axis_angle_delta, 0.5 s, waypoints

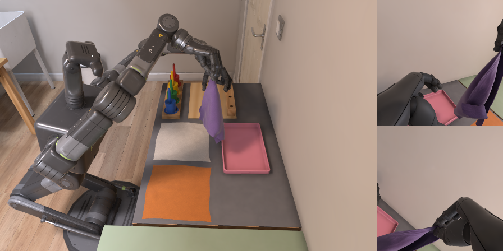R 595 68 406, 31 -35 -88, 95 7 31, 0, tips 16 45 124, 22 54 127, 5 50 126, -12 46 122, -28 49 109. L 595 197 270, -4 -79 -61, -98 15 -14, 75, tips 15 -1 124, 24 -92 125, 6 -92 125, -10 -40 66, -21 -39 60. Base. Camera 633 -726 891, -12 73 -67, 99 14 -4

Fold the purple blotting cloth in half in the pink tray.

right position: 0.0 -0.1 0.1; thumb: 0.4 3.2 -1.7; index: -0.3 -2.2 -1.0; middle: 0.1 -1.2 -0.6; ring: 0.0 0.0 0.0; little: 0.0 0.0 0.0
left position: 0.1 -0.1 0.0; gripper: 7.5; thumb: 0.0 0.0 0.0; index: 0.0 0.0 0.0; middle: 0.0 0.0 0.0; ring: 0.0 0.0 -0.1; little: 0.1 0.0 0.0
base: 0.0 0.0 0.0
